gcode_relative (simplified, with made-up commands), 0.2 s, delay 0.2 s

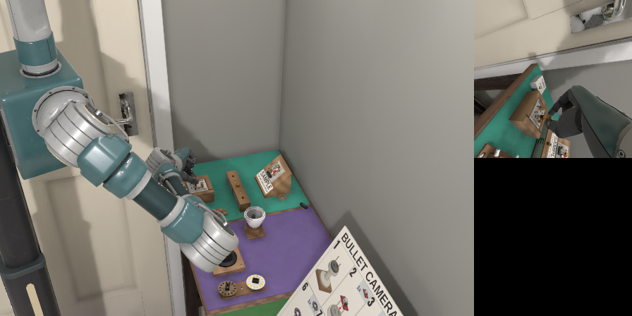R 409 66 78, 62 -10 -78, 25 97 7, 0, tips 15 36 124, 16 57 125, 6 45 62, -10 43 55, -22 42 51. Base. Camera -141 -1093 1115, 41 68 -60, 86 -52 0

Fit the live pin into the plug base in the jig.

G91 G1 X0.0 Y-0.3 Z-3.1 A0.0 B0.0 C0.0 S0.4
